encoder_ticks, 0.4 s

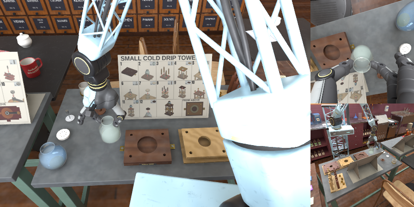R joints -31 37 19 118 -25 28 -15, 453 412 151, 0 0 -100, 13 99 0, 42, tips 0 -35 175, 30 99 175, 0 31 178, -30 99 175. Torso joints 542. Camera -33 167 765, 70 9 -71, 13 -99 1
1695,2471,2262,3392,1769,2368,1880,42,0,-35,175,30,99,175,0,31,178,-30,99,175,542

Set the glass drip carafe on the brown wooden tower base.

1789,2421,2263,3491,1763,2320,1819,27,0,-16,170,30,98,176,0,2,167,-30,98,176,542
